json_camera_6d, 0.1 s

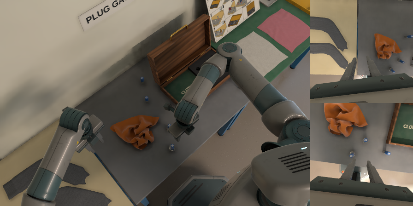R 122 146 1096, 5 44 90, 75 -61 26, 44. L -234 169 969, 4 44 90, 63 -71 32, 40. Base. Camera 1176, -3 -44 -90
{"right": {"position": [0.122, 0.146, 1.096], "rotation": [-0.657, -0.664, 0.358, 0.753, -0.606, 0.258], "gripper": 0.044}, "left": {"position": [-0.234, 0.169, 0.969], "rotation": [-0.778, -0.550, 0.303, 0.627, -0.710, 0.322], "gripper": 0.040}, "base": [0.000, 0.000, 0.000]}

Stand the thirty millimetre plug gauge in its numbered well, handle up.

{"right": {"position": [0.088, 0.178, 1.101], "rotation": [-0.659, -0.665, 0.352, 0.752, -0.604, 0.266], "gripper": 0.044}, "left": {"position": [-0.234, 0.169, 0.969], "rotation": [-0.778, -0.550, 0.302, 0.627, -0.710, 0.322], "gripper": 0.040}, "base": [0.000, 0.000, 0.000]}
